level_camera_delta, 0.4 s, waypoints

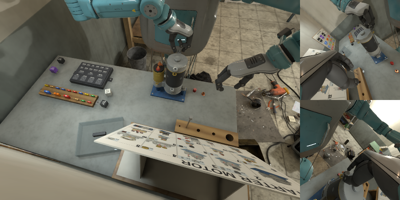R 107 415 496, 1 100 1, 100 -1 6, 9, tips 15 30 124, 15 65 126, 6 43 73. L 252 406 297, 0 100 0, 100 0 -2, 36, tips 15 -21 124, 24 -72 125, 6 -72 125. Base. Camera 668, -3 85 52, 100 4 0

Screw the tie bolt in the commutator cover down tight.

R501499500500454499496t500504499i500495499m500501500 L500500500500500500501t500500500i500500500m500500500 B500500500
